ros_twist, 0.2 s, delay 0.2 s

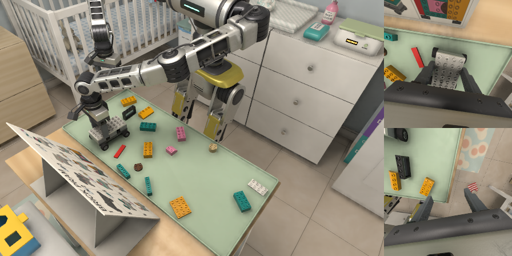R 349 -244 114, 0 0 -100, 50 -87 1, 76. L 525 -50 70, 1 0 -100, 2 -100 0, 63. Base. Camera 789 657 787, -52 -48 -71, -71 71 4

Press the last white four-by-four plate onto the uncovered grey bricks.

right_twist: {linear: {x: 0.000, y: 0.000, z: 0.000}, angular: {x: 0.00, y: 0.00, z: 0.00}}
right_gripper: {position: 0.076}
left_twist: {linear: {x: -0.005, y: 0.000, z: 0.034}, angular: {x: 0.00, y: 0.00, z: 0.00}}
left_gripper: {position: 0.053}
cmd_vel: {linear: {x: 0.000, y: 0.000}, angular: {z: 0.00}}
